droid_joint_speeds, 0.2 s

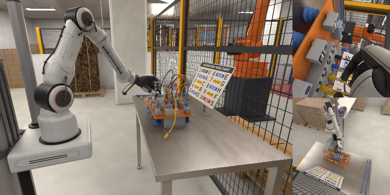R joints -40 22 118 69 -43 -96, 666 287 1049, 70 -50 -51, 58 82 0, 17, tips 25 40 155, 24 94 156, 9 62 105, -14 57 93, -31 56 84. Torso joints 588. Base. Camera 201 -784 1368, 30 91 -28, 95 -32 -1

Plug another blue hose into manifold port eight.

[0.11, -0.13, -0.06, 0.11, 0.42, -0.25, 0.87, 0.000, 0.000, 0.000, 0.000, 0.000, 0.000, 0.000, 0.000, 0.000, 0.000, 0.000, 0.000, 0.000, 0.000, 0.000, 0.000, 0.000, 0.000, 0.00]
